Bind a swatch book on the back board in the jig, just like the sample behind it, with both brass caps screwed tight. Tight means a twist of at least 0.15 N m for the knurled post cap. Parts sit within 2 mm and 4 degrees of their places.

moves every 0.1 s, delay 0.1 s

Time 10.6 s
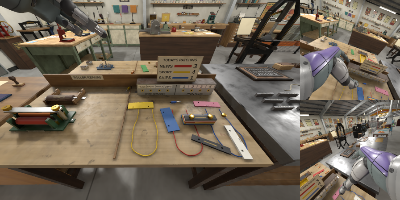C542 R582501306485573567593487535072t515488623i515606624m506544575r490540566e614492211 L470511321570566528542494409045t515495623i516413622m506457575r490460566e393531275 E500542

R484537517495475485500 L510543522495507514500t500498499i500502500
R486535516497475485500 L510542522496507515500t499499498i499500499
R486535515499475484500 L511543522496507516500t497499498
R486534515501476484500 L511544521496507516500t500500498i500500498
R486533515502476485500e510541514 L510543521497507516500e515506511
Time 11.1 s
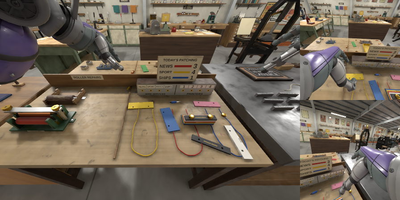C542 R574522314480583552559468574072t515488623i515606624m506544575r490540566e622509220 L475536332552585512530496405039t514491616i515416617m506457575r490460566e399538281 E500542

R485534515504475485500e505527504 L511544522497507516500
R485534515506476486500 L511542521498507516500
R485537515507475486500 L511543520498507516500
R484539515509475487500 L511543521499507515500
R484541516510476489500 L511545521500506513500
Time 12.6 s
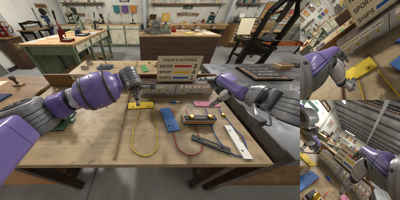C542 R556562331475579556467438572072t515488623i515606624m506544575r490540566e625533230 L484594354500600500506500400039t515491616i515416616m506457575r490460566e420554291 E500542

hold
L503507504
L506516507
L504523505e506507500
L501524502e502507498
L500521500
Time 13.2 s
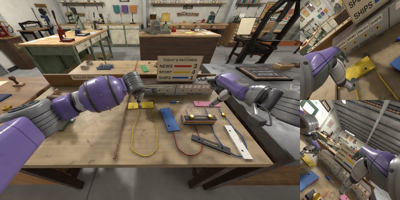C542 R556563331475579556467438572072t515488623i515606624m506544575r490540566e625533230 L486602356500600500506500400040t515491616i515416616m506457575r490460566e422556291 E500542

L500515500
L500507500500501500500
hold
hold
R493506502497494499500t500503501i500498501 L499507500t500498497i500503496
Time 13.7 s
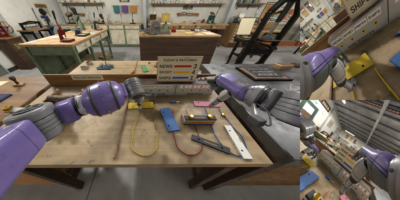C542 R556563331475579556467438572072t515488623i515606624m506544575r490540566e625533231 L486606356500600500506500400040t515491615i515416616m506457575r490460566e423559291 E500542

R487511502494488497500t500508502i500492502 L499510500t501495493i501505493
R485511503494485496500t500511501i500488501 Lt501494493i501505493
R485509503494484495500t500512500i500489500 L499506501t501495495i500504495
R485509502493484495500t500509498i500493498 Lt501495497i500505498
R483510502493481494500t500508494i500495495 Lt500497499i500502499
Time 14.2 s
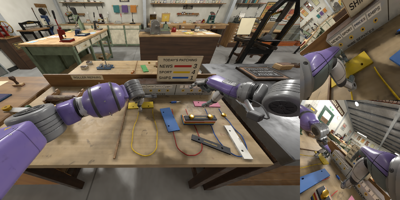C542 R549568332469586541447449568051t515501624i515591626m506544575r490540566e624540237 L486609356500600500506500400030t516484607i516422608m506457575r490460566e423560290 E500542

R480512503492476492500t500505494i500495493 Lt500497500i500504500m500500499r500500499
R478514503491472489500t500504500i500497500 Lt500492499i501509498m500500497r500500497
R478513502493472488500t500499501i500501499 Lt501487498i502514496
R478513501494473488500t500502498i500499500 L500498500m500500497r500500497
R478514501495473487500t500509496i500491498m500500498r500500499 L500495500t501485496i502514495m500500497r500500497
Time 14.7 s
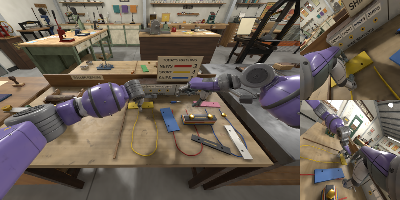C542 R538575332473595513413470540042t516508621i515586621m506544575r490540566e615553257 L486609356500600500506500400028t516483607i516423607m506456572r490460563e423560290 E500542

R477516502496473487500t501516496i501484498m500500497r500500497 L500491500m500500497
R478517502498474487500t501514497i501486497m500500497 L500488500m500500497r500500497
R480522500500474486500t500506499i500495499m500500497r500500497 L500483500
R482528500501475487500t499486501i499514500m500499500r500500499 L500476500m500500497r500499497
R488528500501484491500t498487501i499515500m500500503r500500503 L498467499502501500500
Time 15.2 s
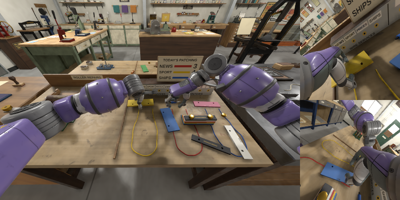C542 R527586332495600500401495491020t516523617i516571619m506544571r490540562e597556279 L486602356500600500505500400027t516482607i516423607m506456568r490460559e422558291 E500542

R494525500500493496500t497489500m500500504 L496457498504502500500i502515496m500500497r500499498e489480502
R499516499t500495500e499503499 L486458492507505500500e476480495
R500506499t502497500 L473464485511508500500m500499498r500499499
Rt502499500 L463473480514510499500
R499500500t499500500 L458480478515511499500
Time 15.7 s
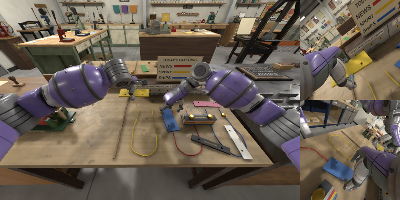C542 R525595332500600500402500480041t515508618i515585618m506544575r490540566e591558283 L477581352501599514496514401028t516482607i516423608m506456564r490458557e411549288 E500542

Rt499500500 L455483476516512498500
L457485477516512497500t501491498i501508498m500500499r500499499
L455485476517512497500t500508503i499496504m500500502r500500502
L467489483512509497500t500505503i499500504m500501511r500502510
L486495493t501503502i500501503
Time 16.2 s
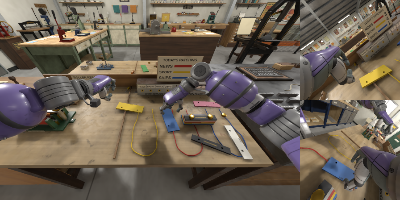C542 R525595332500600500402500481041t515508618i515585618m506544575r490540566e591558283 L454572340511590543477544413010t517471605i518437606m506456565r490458557e383546258 E500542

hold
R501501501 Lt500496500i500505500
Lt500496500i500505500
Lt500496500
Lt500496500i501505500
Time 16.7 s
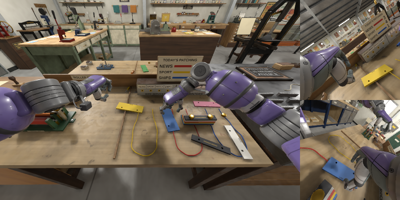C542 R525595332500600500402500481041t515508618i515585618m506544575r490540566e591558283 L452571339513589544476546414004t518468606i518442608m506457574r490459566e380544252 E500542

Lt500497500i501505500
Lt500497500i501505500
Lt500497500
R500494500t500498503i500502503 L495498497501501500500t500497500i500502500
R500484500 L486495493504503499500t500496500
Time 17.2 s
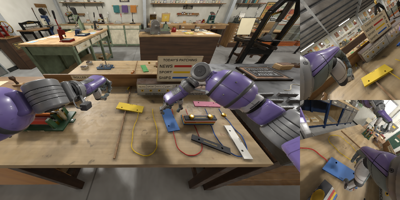C542 R525595332500600500402500481042t515508618i515585618m506544575r490540566e591558283 L452571339513589544476546414000t518463606i520448608m506456574r490459566e380544252 E500542

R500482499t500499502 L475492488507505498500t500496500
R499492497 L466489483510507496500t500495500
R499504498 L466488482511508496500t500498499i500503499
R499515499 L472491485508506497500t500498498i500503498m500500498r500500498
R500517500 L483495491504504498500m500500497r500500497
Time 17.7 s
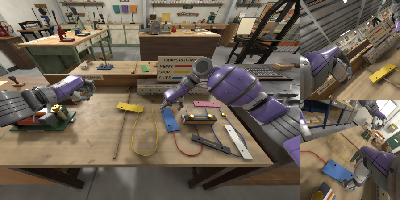C542 R525591332500600500402500481044t515507621i515587621m506544575r490540566e591557283 L437565332522580555470560426000t517460607i519448608m506456574r490459566e373534231 E500542

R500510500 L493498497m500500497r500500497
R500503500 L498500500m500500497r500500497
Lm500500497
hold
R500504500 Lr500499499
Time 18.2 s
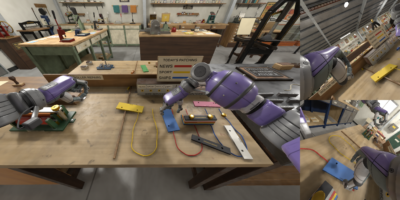C542 R525595331500600500402500481044t515507621i515587621m506544575r490540566e591559282 L434564331525579556469562428000t517460606i519449608m506456569r490459562e373530225 E500542

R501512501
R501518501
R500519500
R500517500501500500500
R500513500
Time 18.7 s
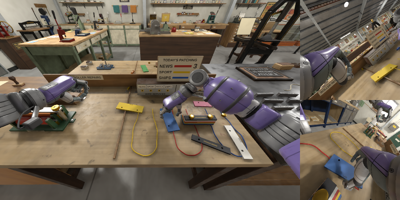C542 R525602331500600500402500481044t515507621i515587621m506544575r490540566e591561281 L434565331525579556469562428000t517460606i519449608m506456568r490458561e373530225 E500542

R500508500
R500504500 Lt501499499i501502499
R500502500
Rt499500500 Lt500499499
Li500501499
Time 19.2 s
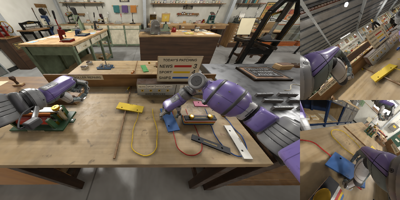C542 R525605332500600501402500481044t515506620i515587621m506544575r490540566e591563281 L434565331525579556469562428000t518461606i520449608m506456568r490458561e373530226 E500542

R500505500t500504494i500495492 Lt500500501i500499500
R500510500t500505492 Lt498510505i498488505m500500502r500501502
R500512500t500506492i500496492 Lt496523509i496473508m500500505r500501504
Rt501505493i501496493 Lt497527508i495469508m500500505r500501505
R499505499499500501500t501504497i500499500
R499502499t500506501i500494501m500500499r500500499 Lt500510501i499491501
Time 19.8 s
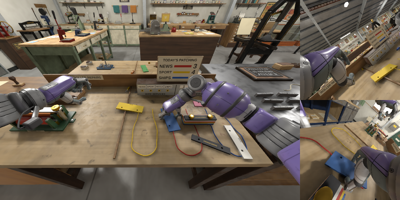C542 R525608332501600501402501481036t515512611i515582611m506544575r490540566e590564280 L434565331525579556469562428026t514481615i516424616m506456573r490460564e373530226 E500542

Rt501511502i501488501m500500497r500500497 Lt500503500m500500501
Rt501516499i502483497
Rm500500497r500500497 Lt501500500
Rt501517497m500500497r500500497
R500502500m500500497 L504502503499499501500
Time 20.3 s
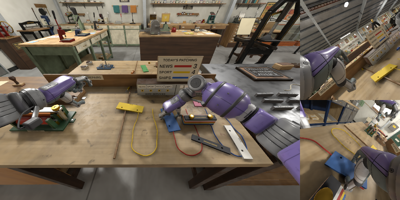C542 R525607332500600500402500481034t515513611i515580612m506544571r490540563e590564280 L434564331525579556469562428040t515491616i515415617m506456574r490460566e373530226 E500542

Rm500500497r500500497 L512507507496498502500
R500501500 L523512513492496504500
R500498500m500500497r500501497 L533517518487494507500
R500494501 L538520521483492509500e520532566
R500490501m500500497r500501498 L541522522480491510500e531527575
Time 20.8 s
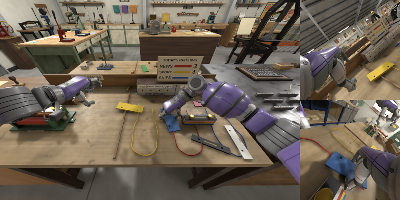C542 R525607331500600500402500481034t514513611i515580612m506544567r490541558e590564280 L444570336517586548470550419040t515491616i515415617m506456574r490460566e375539240 E500542

R500485500t502514497i502486496m500500497r500501499e503491502 L542522522478491510500
R500479499t501514497i502484495m500501498r500501499 L542523522478491509500
R501471500500503501500 L539525521480491508500
R504466500499508504500 L530532517483492506500
R507462500499514507500 L520532511489494504500
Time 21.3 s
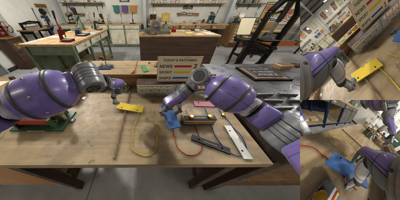C542 R525597331499600500402499483032t516515611i515580613m506545563r490542556e592560281 L465584346496599511480510403040t515491616i515415617m506456574r490460566e398550278 E500542

R512467499500520510500 L510527505495497502500
R517473499501524513500 L504520501
R520480499501525513500
R521484499502525512500e532494463
R522486499504525512500e531490460 L499500500
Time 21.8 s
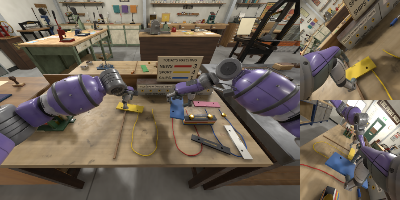C542 R532581332481598505404480520032t516515611i515580613m506545563r490542556e605557269 L471596349492600499485498401040t515491616i515415617m506456574r490460566e407555284 E500542

R523487498505525512500
R523488498506526512500
R522489498507525511500
R522488499509525509500
R521487499509523508500
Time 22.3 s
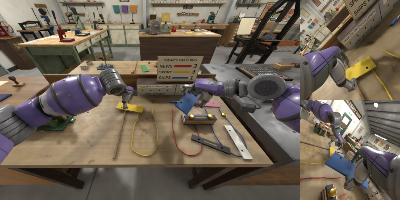C542 R544573332467590527431457559032t516515611i515580613m506545563r490542556e620549246 L470596349492600500485498401040t515491616i515415617m506456574r490460566e407554284 E500542

R517489498507518507500
R515491498506515505500
R515491499506514504500
R515490499506513504500t499514498m500500499r500501500
R511491499504510503500
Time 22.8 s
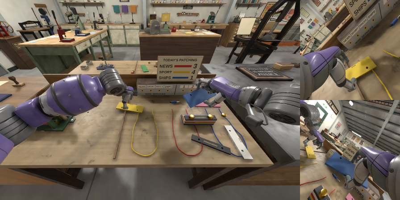C542 R554567331472581551460442571032t515515611i515580613m506545563r490542556e625537233 L470596349492600500485498401040t515491616i515415617m506456574r490460566e407554283 E500542

R505495500502505501500
R502498501
hold
hold
L500508501
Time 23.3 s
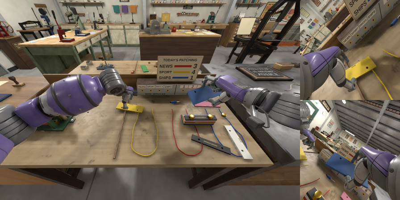C542 R557565331475579556467438572032t514515611i515580613m506545562r490543556e625533230 L470596349492600500485498401040t515491616i515415617m506456574r490460566e407554284 E500542

L500516501
L500517500e500504498
L500513500
L499511500
Ri503483494 L499510500
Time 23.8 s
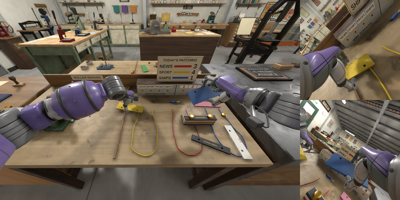C542 R557565332475579556467438572032t514515611i515580613m506545562r490543556e625533231 L470603349492600500485498401040t515491616i515415617m506456574r490460566e407557283 E500542

L499506500
L500502500
R500500500
hold
R499500501500501500500 L500500500t500498496i500503496
R491501503501507500500 L500502500t500495493i500505493
